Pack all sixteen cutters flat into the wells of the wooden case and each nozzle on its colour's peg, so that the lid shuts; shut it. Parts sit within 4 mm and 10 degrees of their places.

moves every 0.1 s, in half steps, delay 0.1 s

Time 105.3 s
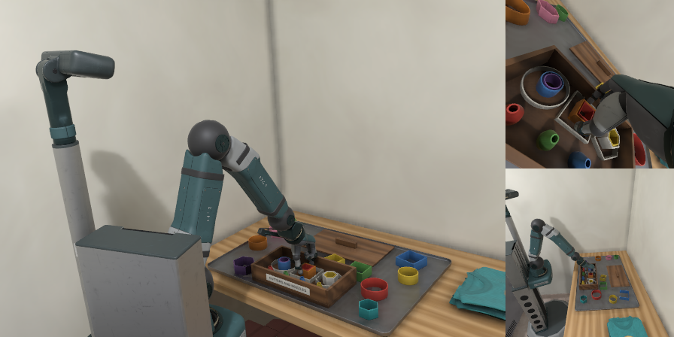C517 R525684584504600497564500577029t515517624i515578626m506544573e467564520

R496450550500490500500
R495460581499484498500
R494474599499482498500
R491484605499482498500
R490492606499482498500
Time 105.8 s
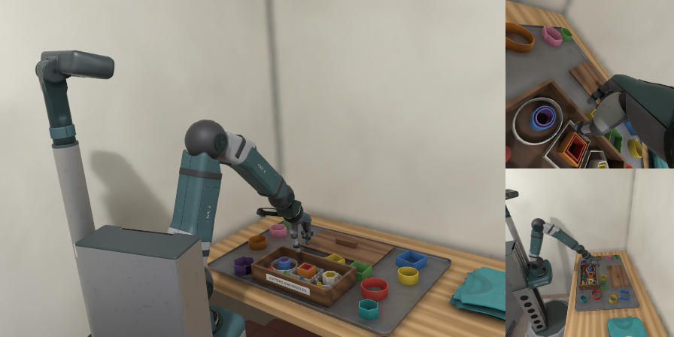C517 R524673601505600497555500584029t515517624i515578626m506543574e466564522

R489498609499482498500
R489500609501484497500
R489502609501484497500
R490504606501486497500
R491508608501486497500
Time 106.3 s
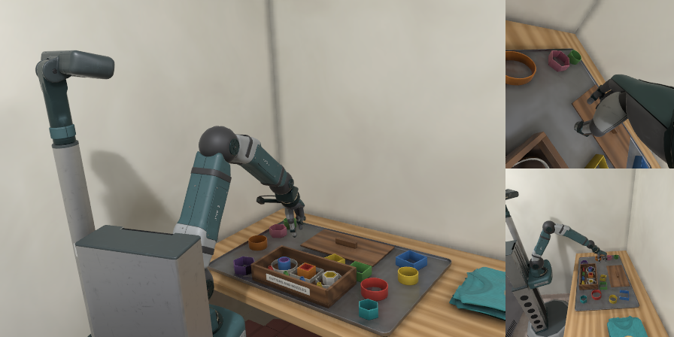C517 R523673630508600496541500591029t515517624i515578626m506544574e471572538

R491510608501488497500
R490510606501488497500
R491512605501488497500
R491514605501488497500
R493516607501490497500
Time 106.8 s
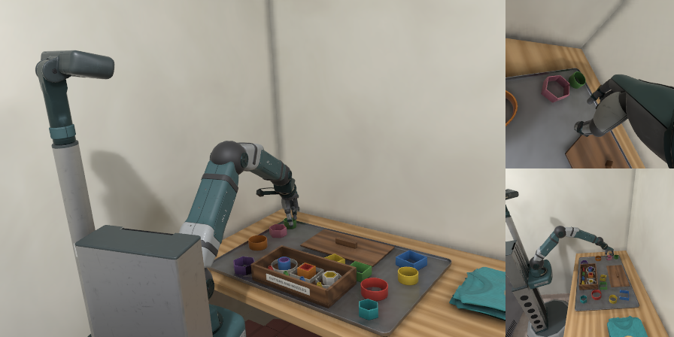C517 R521675658510599496530501595029t515517624i515578626m506544574e476586556

R492518602502490499500
R492522595503492498500
R494524575503492498500
R496522550
R498516530502498499500
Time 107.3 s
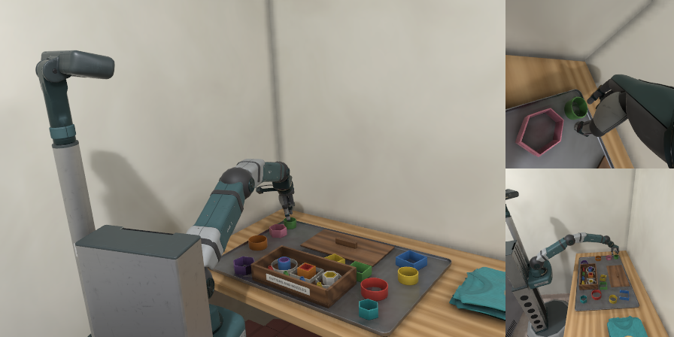C517 R519681681511599497522500597029t515517624i515578626m506544574e478610572

R500510514
R500504507
hold
hold
hold
R500502500t500494500i500505499
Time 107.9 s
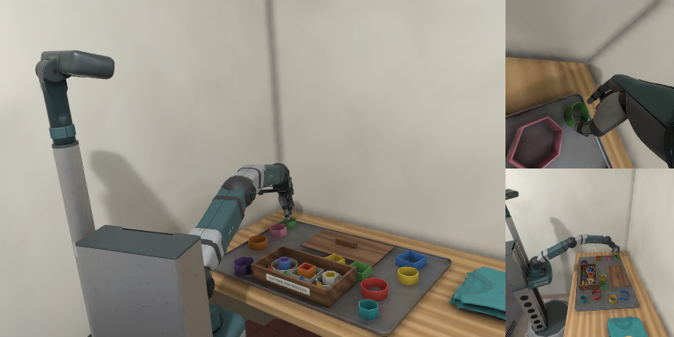C517 R519683684512599498522500598029t515517624i515578626m506544574e478617575

R501506502
R501514502i500505500
R500520500
R500520500
R500518500
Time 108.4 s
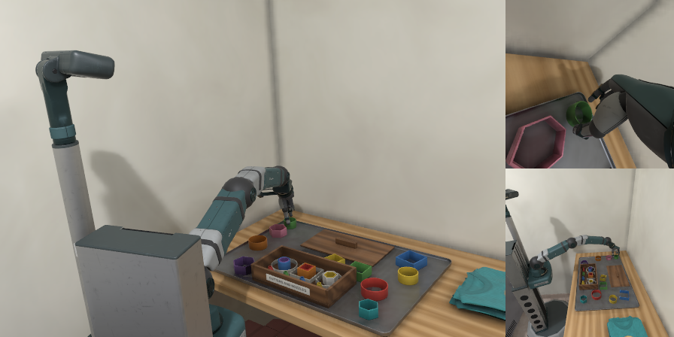C517 R519686685512599498522500598037t515511624i515583626m506544574e478618576

hold
hold
hold
Rt500506500i500496500
hold
Rt500506500i500496500
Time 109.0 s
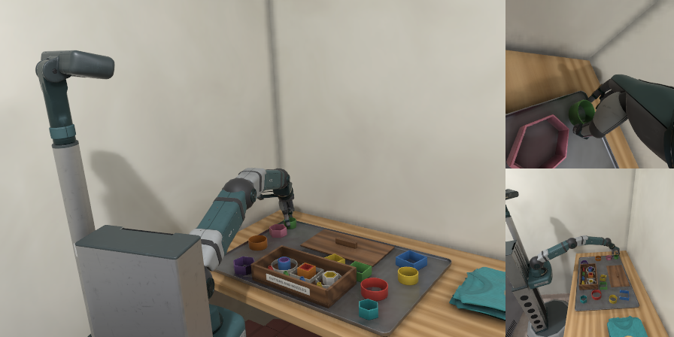C517 R519688685512599498522500598034t515513624i515582626m506544574e479619576

Rt500504500i500495500
Rt500503500i500495500
Rt501500500i500498500
Rt501504499i501496499m500500498
Rm500500497
R500488500t500507499i501495499m500500497
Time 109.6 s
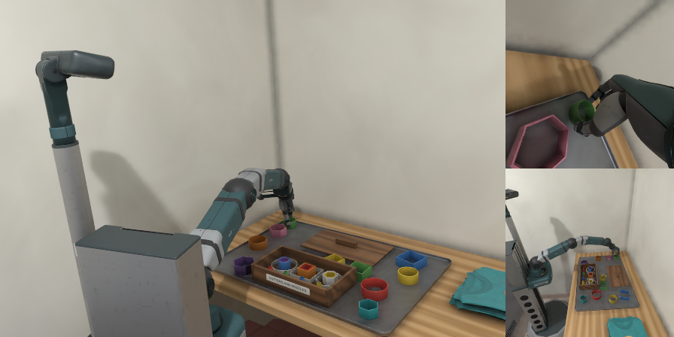C517 R519688685512599498522500598029t516516624i515578625m506544573e479619576

R500466500i500495500m500500497
R496448483t500506500m500500497
R494438454t500505500m500500497
R491442427500502500500
R489454409498504501500m500500498
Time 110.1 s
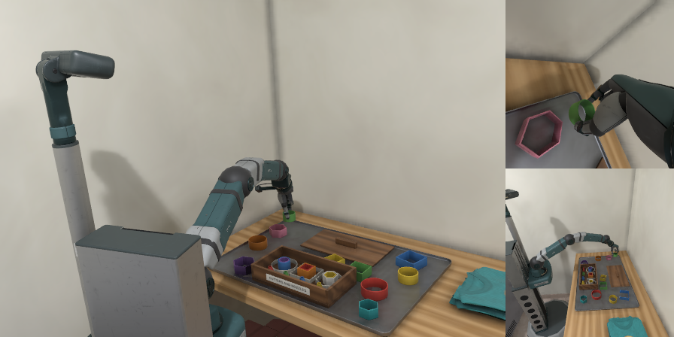C517 R519677679512599498522499597029t515517624i515578626m506544568e477609572

R488468400498504501500
R490474395498504501500
R489478393498504501500
R489484393498506501500
R489488393498506501500
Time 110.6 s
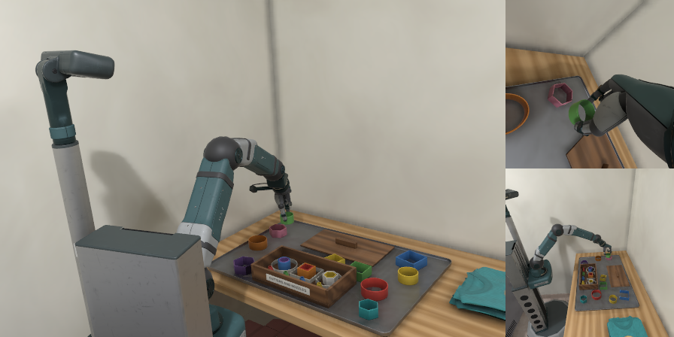C517 R515669652512599498526499596029t515517624i515578626m506544567e472582553

R490490392498506501500
R490494392498506501500
R489498393498508501500
R490502395498508501500
R491508394498508501500
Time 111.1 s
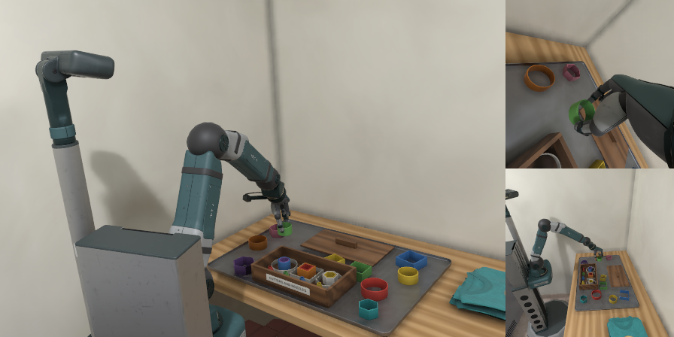C517 R511667624512599497532499595029t515517624i515578626m506544567e465568533

R492516398498508501500
R492522406498508501500
R495528425498506501500
R499530453498504501500
R500526478498502501500
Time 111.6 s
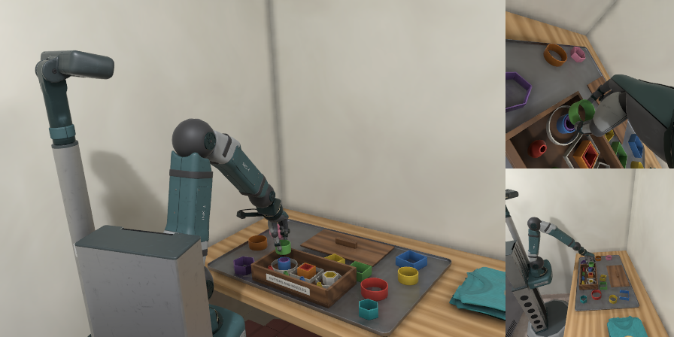C517 R508672600512599496539499592029t515517624i515578626m506544567e459563518

R502516492
R502506496
hold
hold
hold
R501504497499498498500
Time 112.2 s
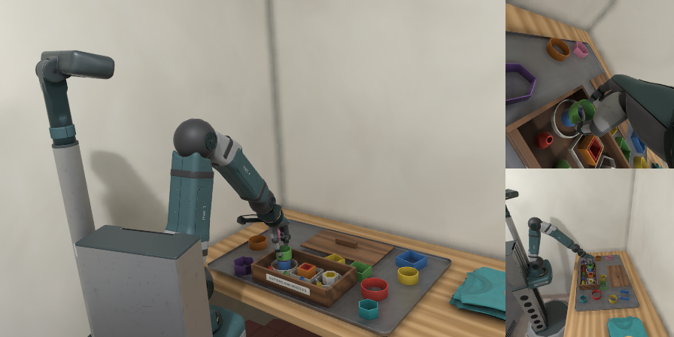C517 R508675598511599495539500592029t515517624i515578626m506544567e460563518

R498510494
R498516497
R499520498
R500524500
R501528502
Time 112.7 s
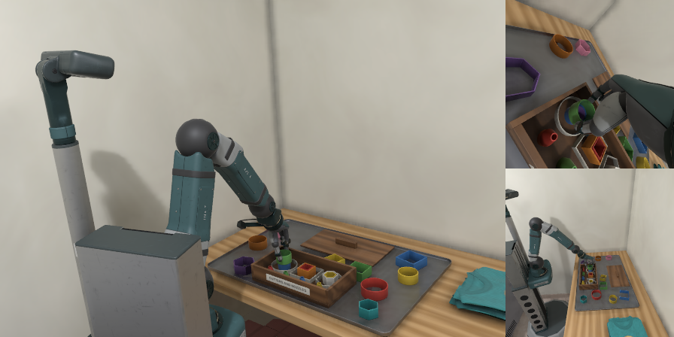C517 R508679598512599495539500592029t515517624i515578626m506544567e461563520

R501526502
R500520500
R500514500
R500508500
R500504500
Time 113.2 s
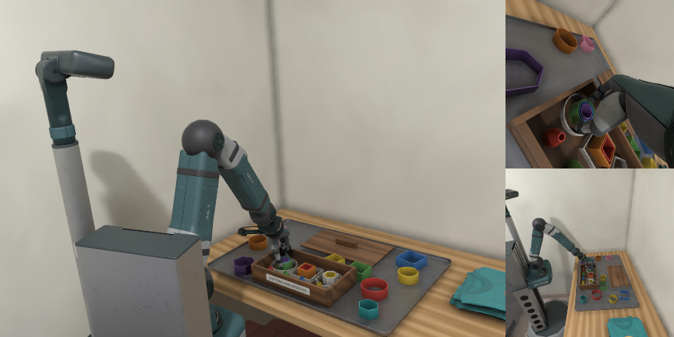C517 R508685598512599495539500592029t515517624i515578626m506544567e464565524

hold
R500502500
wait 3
Rt499503500i500497500
Rt501500500i500499500
Rt500498500i500502500
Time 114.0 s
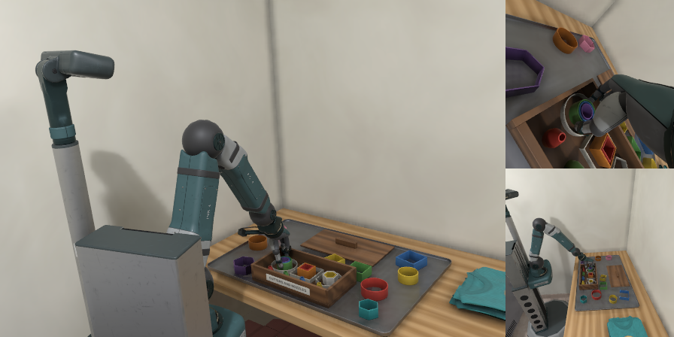C517 R508685598512599495539500592029t515517624i515578626m506544567e464565524

Rt500496500i500504500
Rt500496500i500504500
Rm500500501
Rm500500504
Rt500499500m500500505
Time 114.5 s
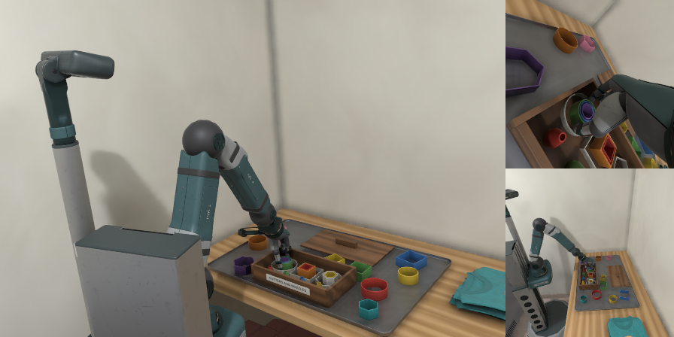C517 R508685598512599495539500592035t515512624i515582626m506544567e464565524

R502488496m500500505
R506466491500504500500m500500504
R519452478502512503500
R536452456504524507500
R551462439504532509500
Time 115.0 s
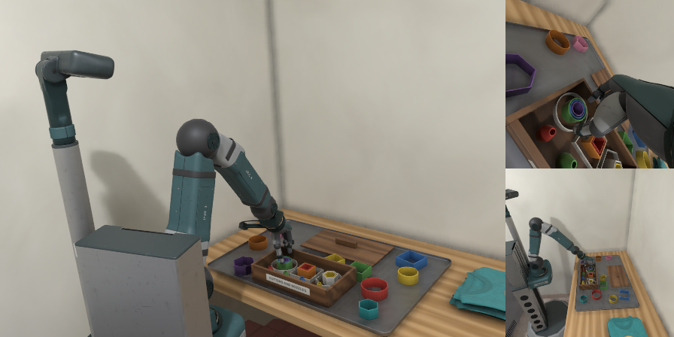C517 R511678595510599495544500590036t515512624i515582626m506543574e461563520

R556472431504536509500
R558482432505538508500
R558488432507538507500
R559492429506538506500
R558494427506536506500
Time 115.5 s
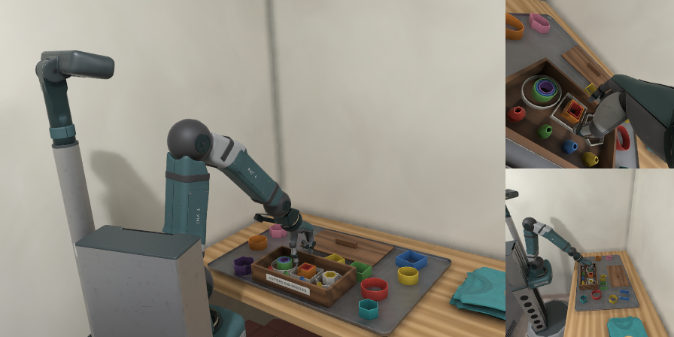C517 R524672578501600499571500570036t515512624i515582626m506543574e458561510

R556496428506538506500
R556498428508538505500
R558502427508538505500
R558504427508538505500
R558506427509538503500
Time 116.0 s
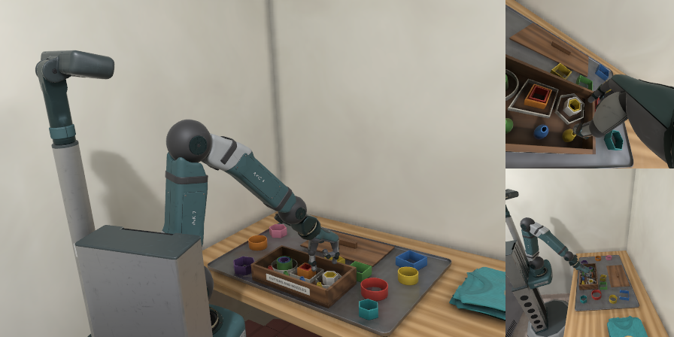C517 R538671560497600507591500542036t515512624i515582626m506543574e458561507

R558508427508536502500
R557510426508536502500
R557514423510538501500
R556522424510538501500
R554530425510536501500
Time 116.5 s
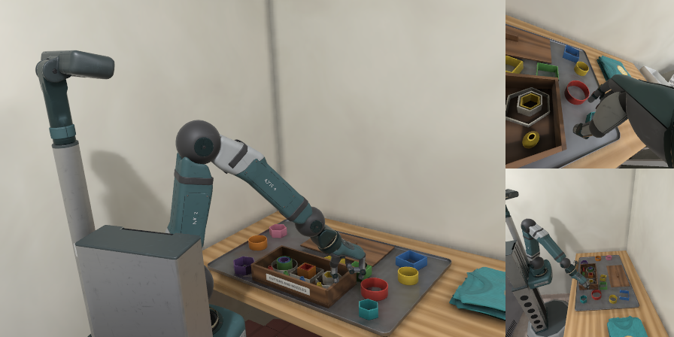C517 R552674543498598518600500510036t515512624i515582626m506543574e463561506

R546536438509528499500
R531536456506518498500
R517530475502510499500
R507518486
R505508492500502500500
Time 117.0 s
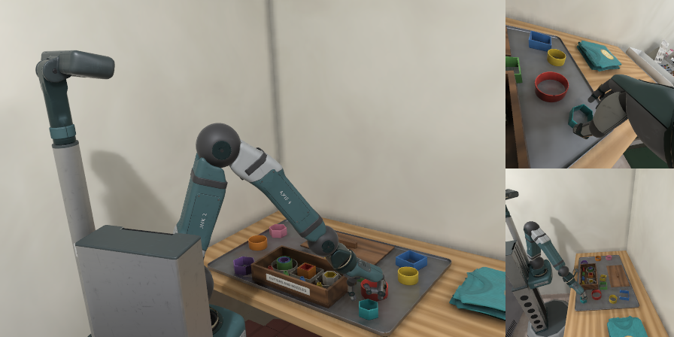C517 R560682532502597523600500491036t515512624i515582626m506543574e474564506

hold
hold
hold
R500512500t500498500i500501500
R500522500502500499500
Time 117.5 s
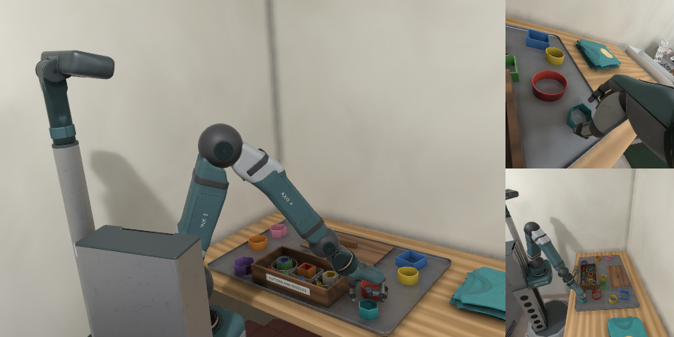C517 R560683531502597523600500491036t515512624i515582626m506543574e475564506

R501526502
R500520500
R500510500500500500500
hold
hold
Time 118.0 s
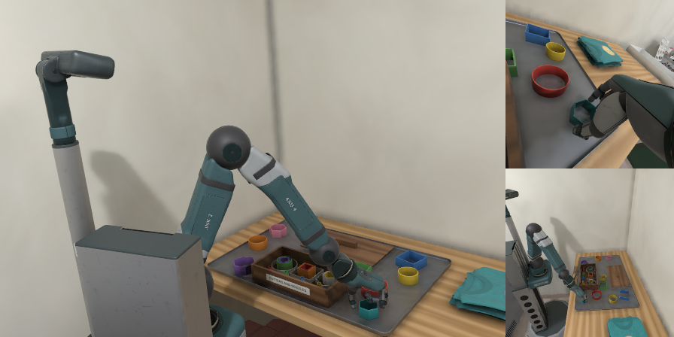C517 R561687531502597524600500490038t515510624i515583626m506543574e479566507

Rt500505500i500496500
hold
Ri500496500
Rt500504500i500495500
Rt500504500i500495500
Rt500499500i500499500
Rt501503499i501496499m500500499
Rt501505499i501495499m500500497
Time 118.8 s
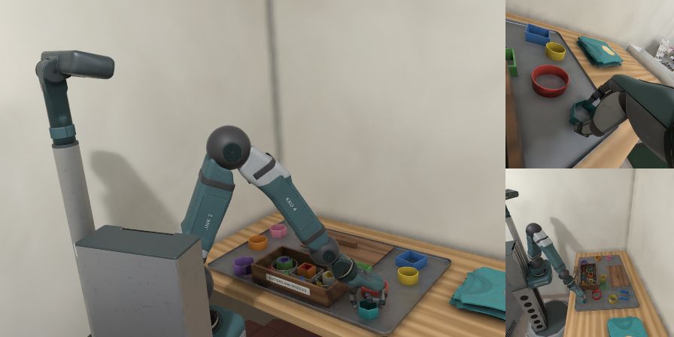C517 R561687531502597524600500490031t515514625i515578626m506543574e479566507

R500502500500498500500t501506499i501494499
R501502502491490501500t500506500m500500497
R502502503484478501500m500500497
R502502503480472499500m500500497
R499504503480472499500m500500497
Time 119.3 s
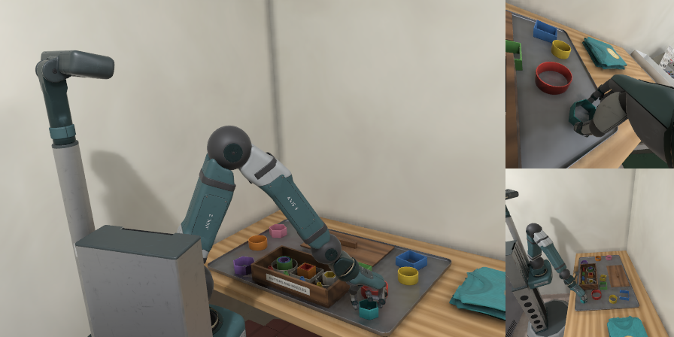C517 R561688531500599516600500501030t515515624i515577625m506544569e480566507

R499502503480472499500
R499502506480472499500
R499502506481472496500
R499498506482474495500
R495480508489482498500
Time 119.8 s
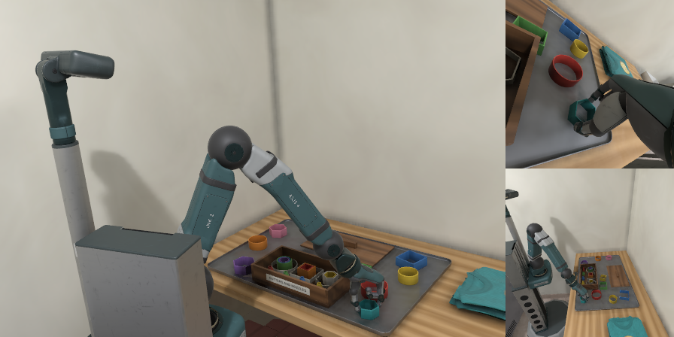C517 R561688532501600498597500526030t515515624i515577625m507544567e480566508

R492460517497492499500
R480444536506496501500
R470438557509496503500
R462442574510496505500
R456452583512494504500
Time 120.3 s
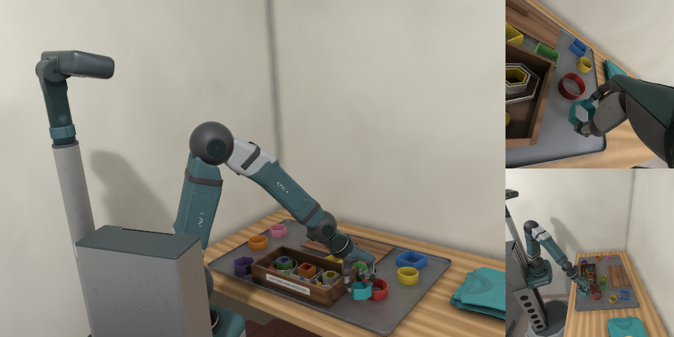C517 R556676541501600499594500533030t515515625i516577625m507544567e470563507

R454466591512494504500
R452480595513494506500
R454498591513494506500
R457516582510494505500
R470528557508496505500
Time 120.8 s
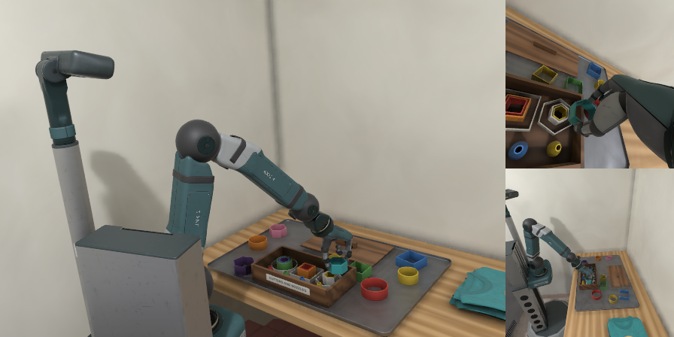C517 R545670563496599510592500539030t515515625i516577625m507544567e463562509

R484532531
R491524513503500501500
R497512507
R498504504
hold
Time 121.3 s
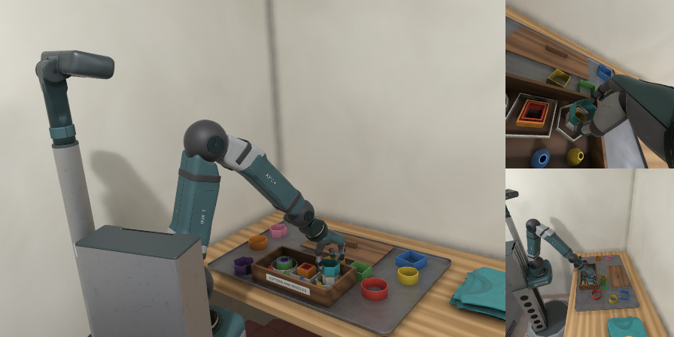C517 R542676569495599513592500540030t515515625i516577625m507544567e466563512

hold
hold
R500504500497496499500
R500508500496494498500
R500514500
R498518501
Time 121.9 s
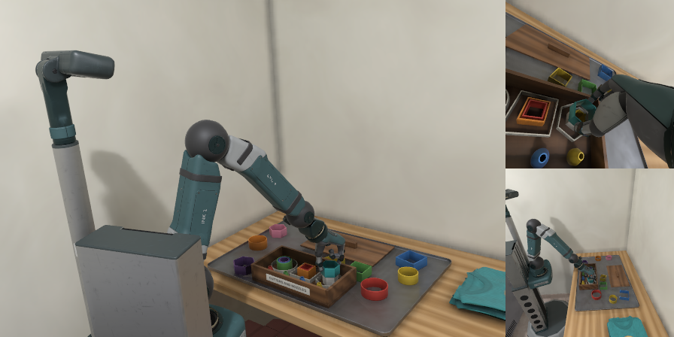C517 R541677569495599511591500542030t515515625i516577625m507544567e467563513

R498526501
R500530500
R500526500
R500520500t502506500i500495500m500501499
R500514500
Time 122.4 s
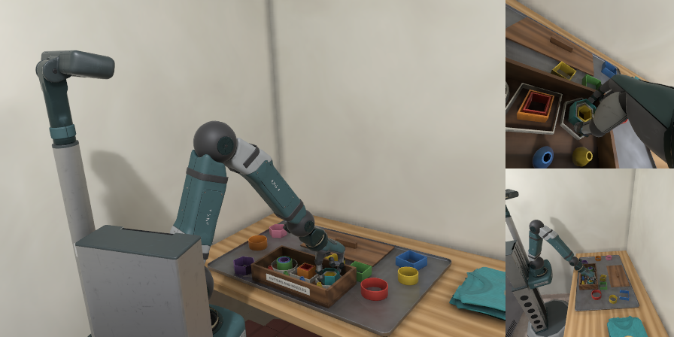C517 R541683570495599511591500542030t515515625i516577625m507544567e471565516

R500508500
R500504500
Rt500505499
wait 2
Rt500503500i500497500
Rt500500501i500501500
Rt500498500i500502500
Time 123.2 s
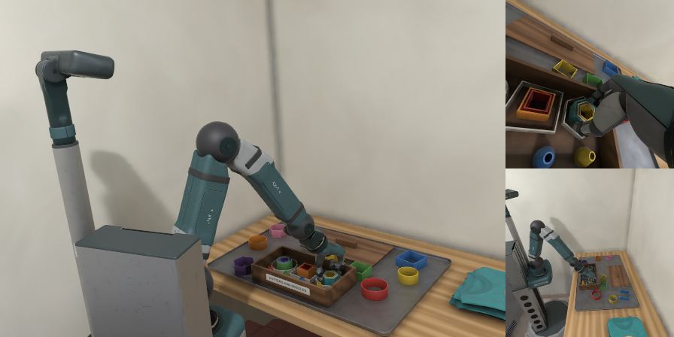C517 R541685570495599511591500542031t516515625i515577626m506545566e473565517

Rt500496500i500504500
Rt500496500i500504500
Rt500497500m500500501
Rm500499504
Rt499500500m500500505
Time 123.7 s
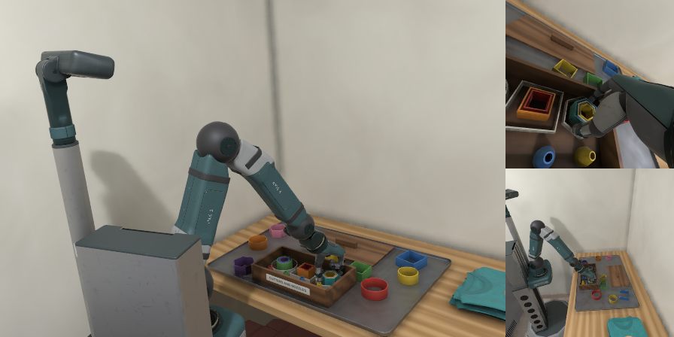C517 R541685570495599511591500542037t516511625i515582626m506544567e473565517

R501488502m500500505
R502464506m500500504
R503446524503500501500
R510438553507500503500m500499502
R516454577508500505500m500500501
